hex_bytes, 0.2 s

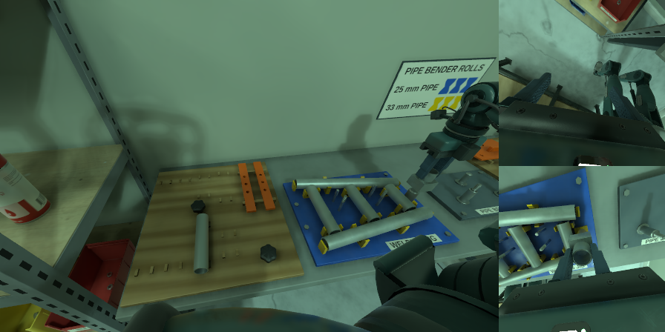R 493 357 396, 0 100 0, 99 0 16, 33. L -454 314 -99, 0 100 0, 88 0 48, 110. Base. Head -24 40. Camera 489, 0 64 77, 100 0 0

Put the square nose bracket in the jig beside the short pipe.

806804820800800800C7F800800800800800800000800800800800800
